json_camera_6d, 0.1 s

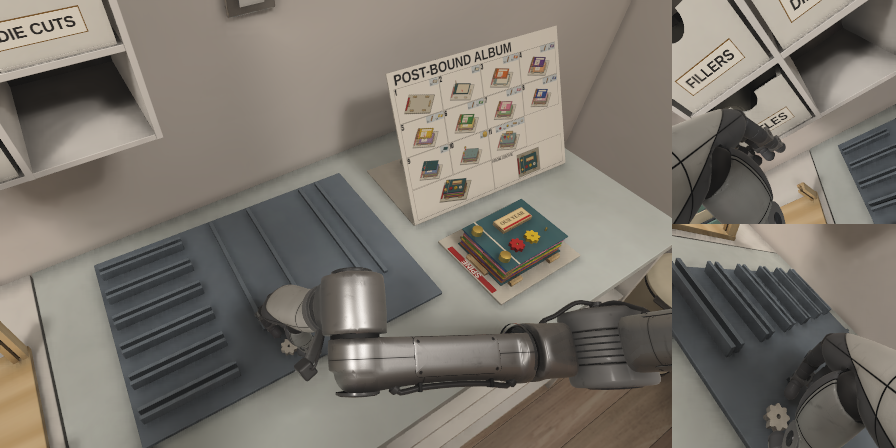R -75 192 735, 0 67 74, -79 -45 41, 22, tips 15 24 122, 17 77 123, 7 47 80, -11 43 72. L -338 12 405, 0 68 74, 65 56 -51, 104, tips 9 10 133, 25 -112 135, 7 -113 135, -11 -113 131. Base. Camera 1473, 0 -67 -74
{"right": {"position": [-0.075, 0.192, 0.735], "rotation": [-0.614, 0.583, -0.533, -0.789, -0.453, 0.414], "gripper": 0.022, "thumb": [0.015, 0.024, 0.122], "index": [0.017, 0.077, 0.123], "middle": [0.007, 0.047, 0.080], "ring": [-0.011, 0.043, 0.072]}, "left": {"position": [-0.338, 0.012, 0.405], "rotation": [0.758, -0.481, 0.440, 0.652, 0.559, -0.512], "gripper": 0.104, "thumb": [0.009, 0.010, 0.133], "index": [0.025, -0.112, 0.135], "middle": [0.007, -0.113, 0.135], "ring": [-0.011, -0.113, 0.131]}, "base": [0.000, 0.000, 0.000]}

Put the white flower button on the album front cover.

{"right": {"position": [-0.075, 0.197, 0.740], "rotation": [-0.614, 0.583, -0.533, -0.790, -0.454, 0.412], "gripper": 0.022, "thumb": [0.015, 0.025, 0.122], "index": [0.017, 0.077, 0.123], "middle": [0.007, 0.047, 0.080], "ring": [-0.011, 0.043, 0.072]}, "left": {"position": [-0.338, 0.012, 0.405], "rotation": [0.758, -0.481, 0.441, 0.652, 0.560, -0.511], "gripper": 0.104, "thumb": [0.009, 0.010, 0.133], "index": [0.025, -0.112, 0.135], "middle": [0.007, -0.113, 0.135], "ring": [-0.011, -0.113, 0.131]}, "base": [0.000, 0.000, 0.000]}
